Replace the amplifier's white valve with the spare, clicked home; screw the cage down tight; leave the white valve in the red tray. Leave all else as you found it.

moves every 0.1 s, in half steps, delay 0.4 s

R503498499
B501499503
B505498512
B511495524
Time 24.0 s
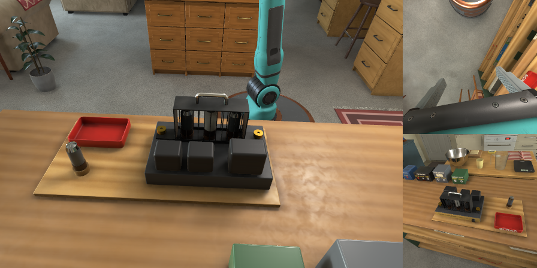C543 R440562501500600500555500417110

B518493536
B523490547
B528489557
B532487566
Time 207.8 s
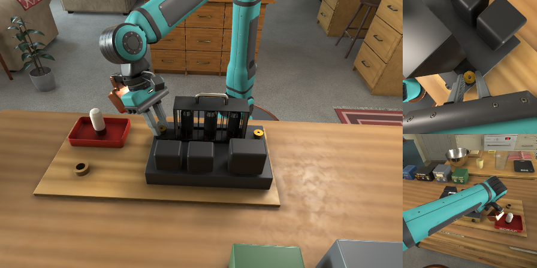C543 R474616383530592476438499422024

hold
hold
hold
R502496501498474499511
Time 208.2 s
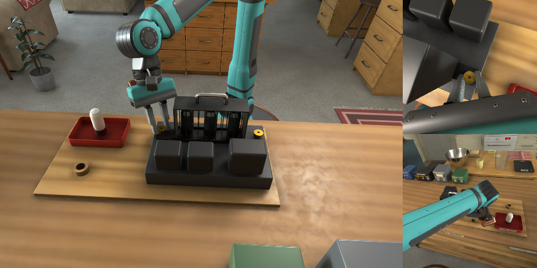C543 R474616383519592466413500451024

R502496501500446500500
R502498501500408500500
R502500501501382498500
R501498501500362497500
R501498502500352497500
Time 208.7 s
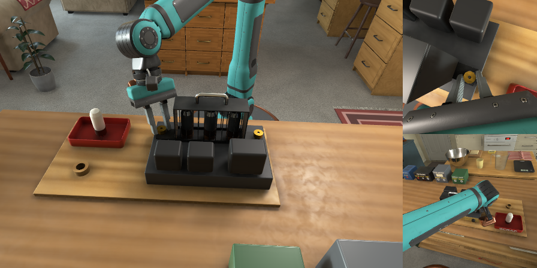C543 R474616383521592467416500446035

R504498503499348498500
R502498501499346498500
R502496502500350500500
R502496502500354500500
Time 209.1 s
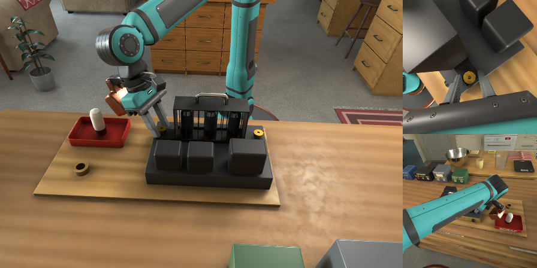C543 R474616383536592486464500407035

R503496503500372500500
R503496502501400498500
R501498501501460499500
R501498502500520500465
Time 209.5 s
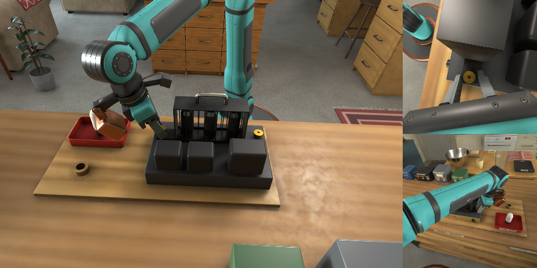C543 R474616383534592518546500411035

R501498502500580500500
R501498502500618500500
R501496501500642500500
R502496501500654500500
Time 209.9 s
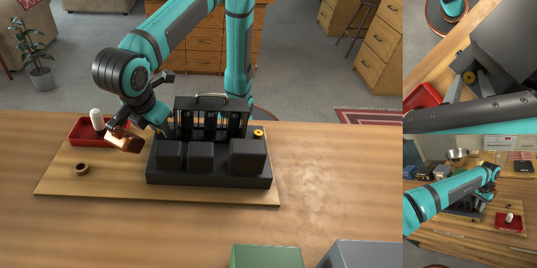C543 R474616383522592532582500443035

R502496501500658500500
R502496500500660500500
R502496502500656500500
R502496502500650500500
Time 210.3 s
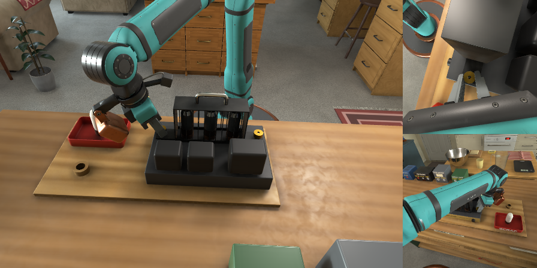C543 R474616383537592513534500406022

R501496502500632500500
R501496502500604500500
R503496503501544499500
R503496502501482498513
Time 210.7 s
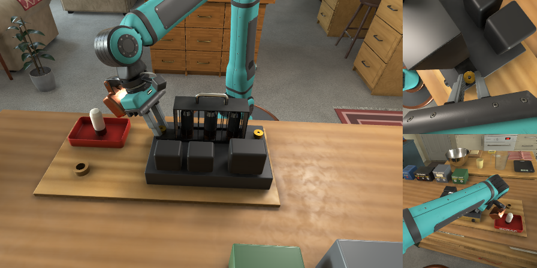C543 R474616383535592484459500409022

R503496502500422500500
R502498501500382500500
R502498501498358499500
R501498502500348497500
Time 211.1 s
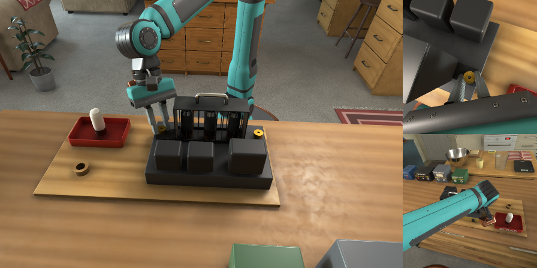C543 R474617383520592467414500448022

R502498503499344498500
R503498503500342500500
R502498504500344500500
R502496502500350500500
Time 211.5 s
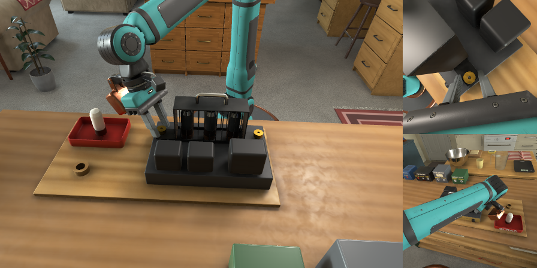C543 R474616383535592485460500408035

R502496501501368498500
R502496501501396498500
R501496501501452499500
R501496502500510500481
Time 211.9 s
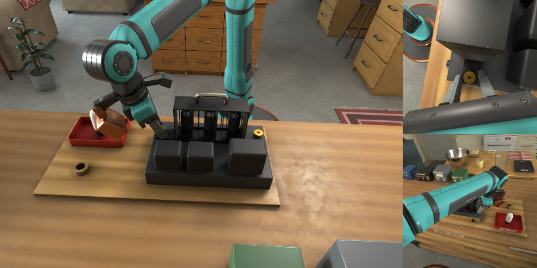C543 R474617383534592517544500410035

R501498502500566500500
R501498502500598500500
R503498503500618500500
R502498501500628500492
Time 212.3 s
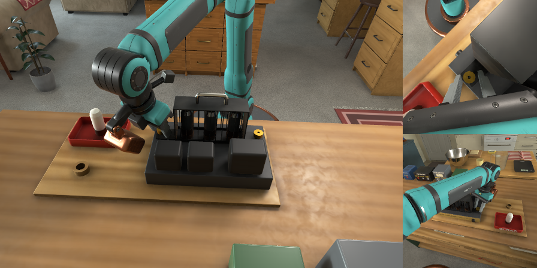C543 R474616383522592532583500444032

R502498501500634500500
R502498501500634500500
R502498500502632500500
R502498502502626500500
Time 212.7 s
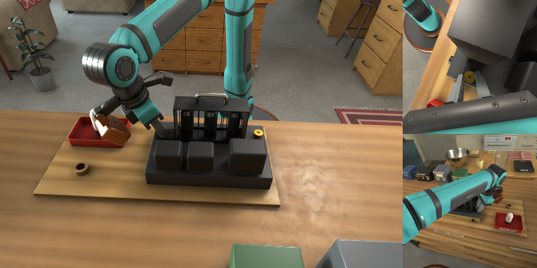C543 R474616383535592517545500411024

R502498502502610498500
R503498501499592498500
R501496502500560500500
R501496502500532500500
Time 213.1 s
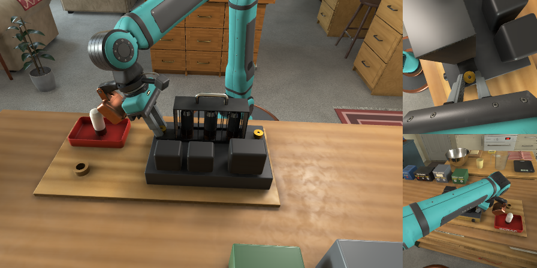C543 R474616383538592493483499402024

hold
hold
hold
hold
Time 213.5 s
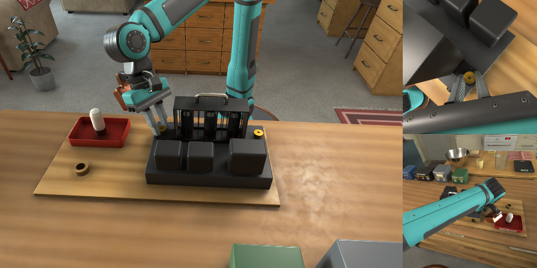C543 R474617383529592474433500426023

hold
hold
R500496503
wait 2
R500496503500514500490
R500496503500526500500
R500496503500532500500
R500496503500532500500
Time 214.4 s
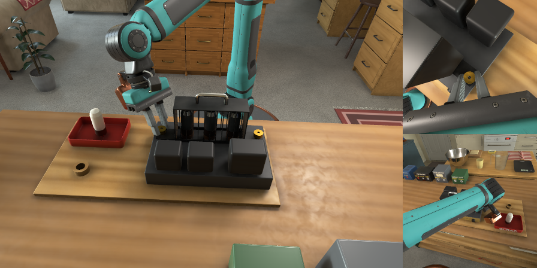C543 R474617383528592473431500427022

R500496503500522500500
hold
hold
hold
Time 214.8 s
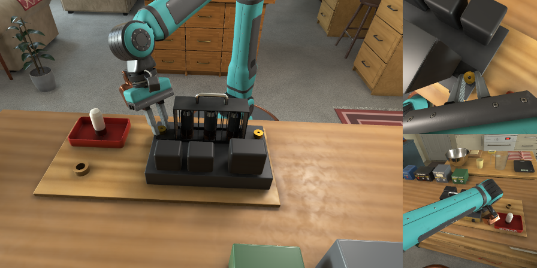C543 R474617383526592470425500434022

hold
R500496503500504500513
hold
hold
hold
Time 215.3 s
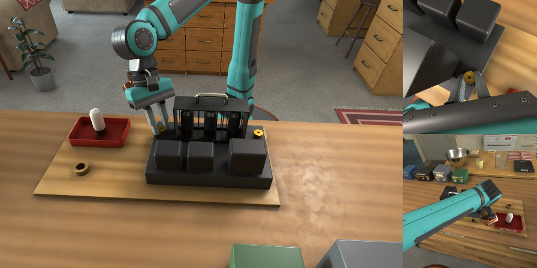C543 R474617383523592468420500441022

R502490501502498501500
R500480503502490501500
R498458506505478503508
R496432509505462506500
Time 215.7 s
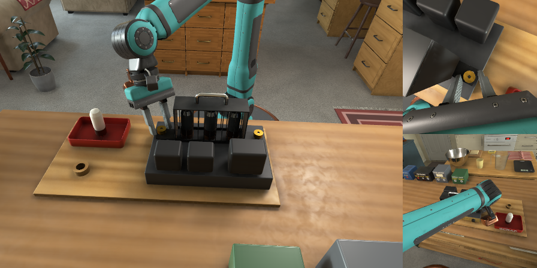C543 R474616383523592468419500442035

R493404512510444510518
R491378513511428515500
R489366514511418517527
R486366514511412520500
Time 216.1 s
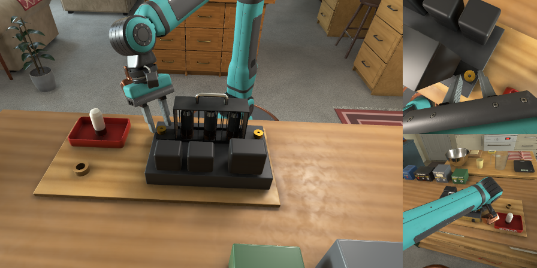C543 R474613384524593471423500437035

R485380517508410521509
R483404515506410522500
R483434514504414520506
R484462511501422518500
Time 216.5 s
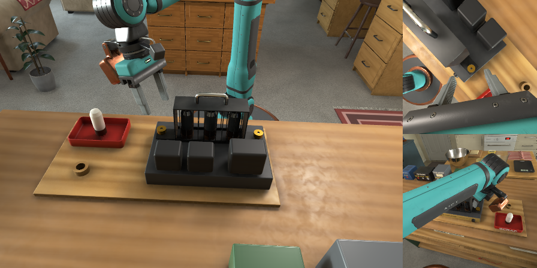C543 R472595385525596486452499412062

R487482509501438514503
R492494508499454512500
R495496505499470508500
hold
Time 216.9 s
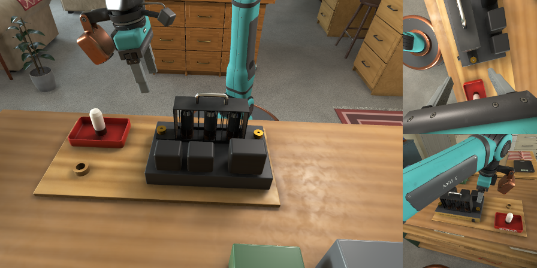C543 R469580388517599499499499400077

hold
hold
R502498501
hold
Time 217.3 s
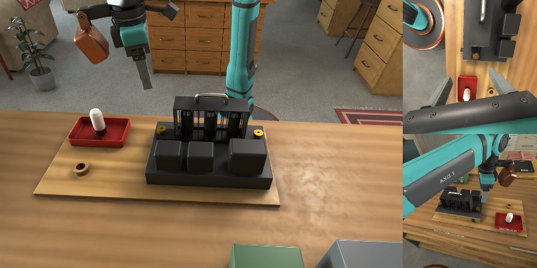C543 R467579389510599503525500403080

hold
hold
hold
R504500501
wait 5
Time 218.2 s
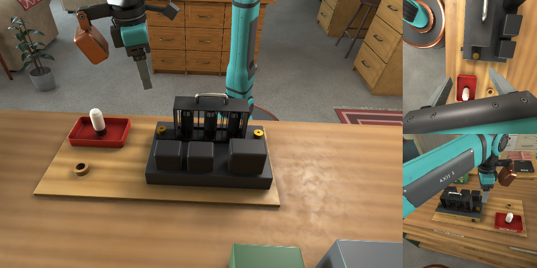C543 R467579388510599503526500404080

hold
hold
hold
hold
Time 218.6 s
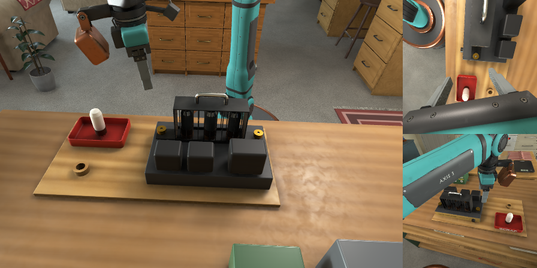C543 R467579388510599503526500404080

hold
hold
hold
hold
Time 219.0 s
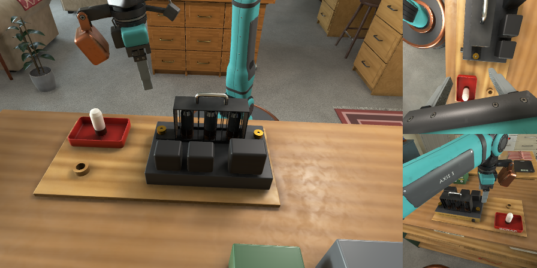C543 R467579388510599503526500404080

done
